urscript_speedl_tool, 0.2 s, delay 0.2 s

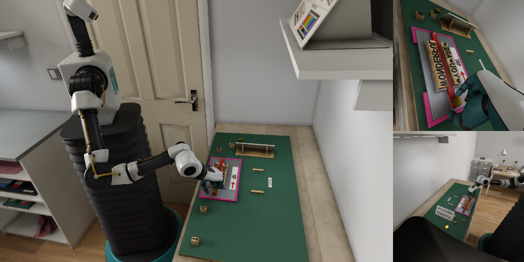R 2 736 733, 0 100 0, 85 0 52, 20, tips 15 22 124, 15 71 125, 6 44 74, -10 40 66, -21 39 59. Base. Camera 789, -4 52 85, 100 9 0

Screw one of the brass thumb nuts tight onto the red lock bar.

speedl(in_tool([-0.012, 0.016, 0.007, 0.02, 0.01, 0.09]), a=5)
rq_move(203)
set_thumb([0.000, 0.000, 0.000])
set_index([0.001, 0.014, 0.006])
set_middle([0.000, 0.000, 0.000])
set_ring([0.000, 0.000, 0.000])
set_little([0.000, 0.000, 0.000])
set_base([0.000, 0.000, 0.00])
